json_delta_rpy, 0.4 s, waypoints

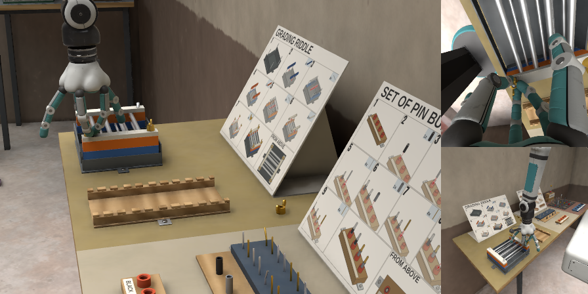R 431 -42 95, 0 0 -100, 17 -98 0, 8, tips 0 -11 146, 89 -29 145, 9 6 146, -3 13 146, -89 -29 145. Base. Camera 145 -1547 578, 34 88 -33, 93 -37 -1

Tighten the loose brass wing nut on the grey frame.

{"arm": {"position": {"x": -1.9, "y": -1.2, "z": 0.5}, "rotation": {"roll": 0.0, "pitch": 0.0, "yaw": -13.8}, "grip": 0.15, "thumb": {"thumb_x": 5.0, "thumb_y": 30.0, "thumb_z": -24.0}, "index": {"index_x": -1.6, "index_y": 0.0, "index_z": 0.5}, "middle": {"middle_x": -26.6, "middle_y": -15.8, "middle_z": -22.1}, "ring": {"ring_x": 2.7, "ring_y": -33.4, "ring_z": -22.3}, "little": {"little_x": 0.2, "little_y": 0.1, "little_z": -0.1}}, "base": {"forward": 0.1, "left": 0.5, "turn_left": 0.0}}
